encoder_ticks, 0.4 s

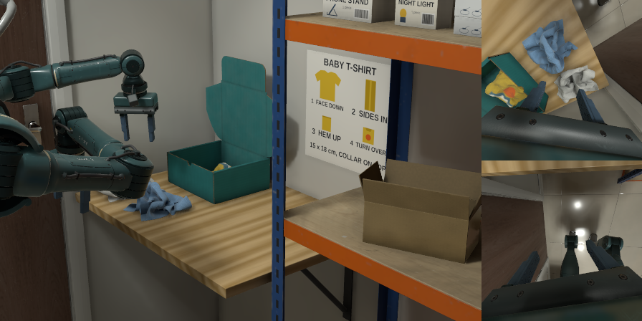R joints 72 -10 -81 86 -108 93 -102, 333 169 113, -3 13 -99, 27 -95 -13, 90. L joints 90 38 -82 63 82 -95 -110, 599 312 195, 7 6 -100, -72 69 -1, 60. Torso joints 387. Base. Camera -270 -1418 754, 54 78 -31, 82 -58 -1
2863,1932,1128,3026,823,3107,882,90,3071,2482,1117,2762,2977,968,797,60,387,0,0,2048

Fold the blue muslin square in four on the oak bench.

2862,1932,1128,3023,824,3106,879,90,3071,2479,1116,2756,2976,968,794,60,387,-30,-17,2073
